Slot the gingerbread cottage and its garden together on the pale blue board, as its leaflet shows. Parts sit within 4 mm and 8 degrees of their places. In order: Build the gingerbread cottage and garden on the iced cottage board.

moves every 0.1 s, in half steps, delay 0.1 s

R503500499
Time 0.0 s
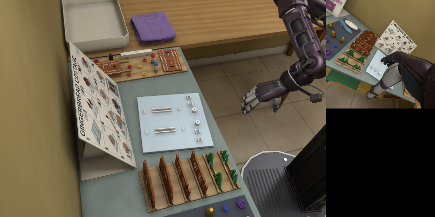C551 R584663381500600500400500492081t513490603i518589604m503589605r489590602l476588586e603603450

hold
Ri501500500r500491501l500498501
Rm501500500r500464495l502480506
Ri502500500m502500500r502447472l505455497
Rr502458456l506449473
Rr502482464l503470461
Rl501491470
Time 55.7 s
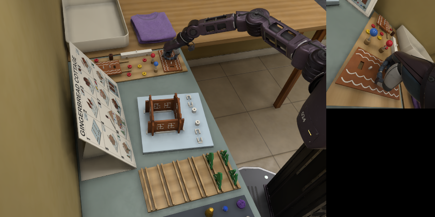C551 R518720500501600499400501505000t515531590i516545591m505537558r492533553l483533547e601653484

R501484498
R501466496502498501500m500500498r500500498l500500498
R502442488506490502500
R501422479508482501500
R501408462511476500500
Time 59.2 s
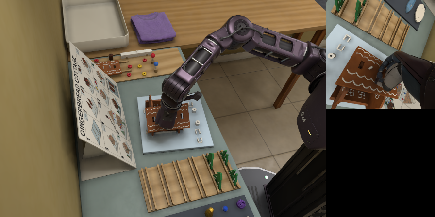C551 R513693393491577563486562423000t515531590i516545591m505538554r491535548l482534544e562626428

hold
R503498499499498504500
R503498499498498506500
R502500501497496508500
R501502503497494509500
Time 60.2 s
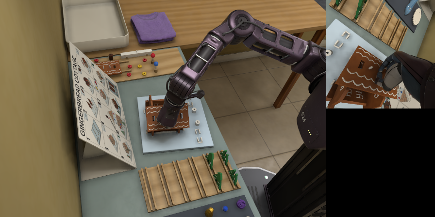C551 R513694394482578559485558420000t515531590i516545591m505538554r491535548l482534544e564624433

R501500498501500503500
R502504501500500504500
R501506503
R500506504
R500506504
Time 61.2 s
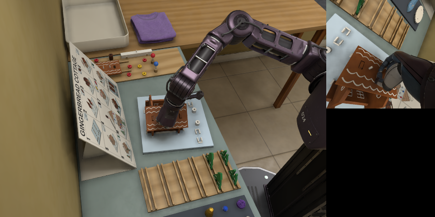C551 R512697396481578560484557420000t515531590i516545591m505538554r491535548l482534544e564626434

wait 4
R503500499
hold
hold
Rt500502500i500498499
Rt500501500i500500501
Rt500498500i500502500
Rt500496500i500504500
Rt500493500i499509500m500499502r500500502l500500501
Rt500492500i498509500m500499504r500498503
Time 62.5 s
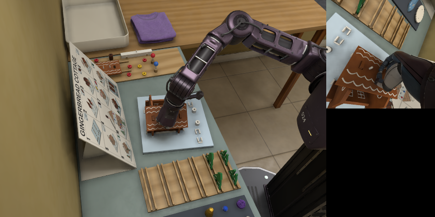C551 R512697397481578560484557420000t515529590i516546591m505538554r491535548l482534544e564626435

Rt500493501i498508500m500499506r500499505l500499504
Ri499503500m500500505
R503490492t500497501i500499500m500500504r500501503
R506474479499500502500r500500502l500500501
R504452482492506504500t500503500l500500501
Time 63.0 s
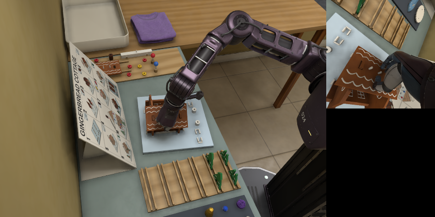C551 R512697396481578560484558420013t514521591i514556591m505536561r491534554l482533548e564626435

R501430503485514507500r500500501e521462529
R494432538478522509500t500504499l501500501e530466556
R491452571473526509500e537484580
R487478591473528509500t500501500
R485494597474528507500l500500501
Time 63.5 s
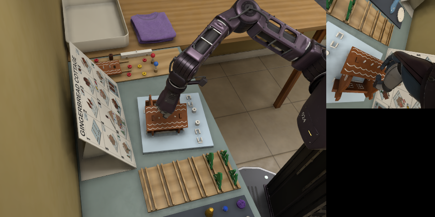C551 R511683404484586548467541415008t514525590i515554591m505536562r491534555l482533549e572620449

R485506593475528505500
R487516587477526504500
R491522571484520503500e528526546
R493522553489514502500e516516527
R498518529495508502500e509512516
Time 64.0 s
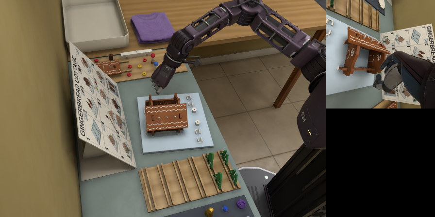C551 R507686426489594533447523418008t514525591i515554591m505536562r491534555l482533550e579627464

hold
R502502501500502500500
hold
hold
hold
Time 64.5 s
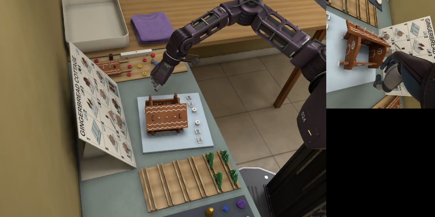C551 R507688428490594532445521419008t514525591i515554591m505536562r491534555l482533550e580628465

B500496503
B501489507
B502482512
B502475517
B502468522
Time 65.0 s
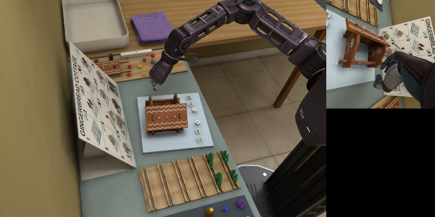C551 R505688430489594532447521418008t514525591i515554591m505536562r491534555l482533550e577628468

B503461526
B504455530
B505451533
B505447536
B506443539
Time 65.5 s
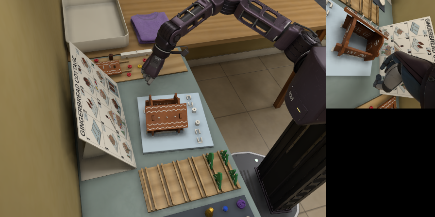C551 R496688438485594530458521412008t514525591i515554591m505536562r491534555l482533550e562628485

B506440540
B506439541
B507439542
B507438542
B506440541
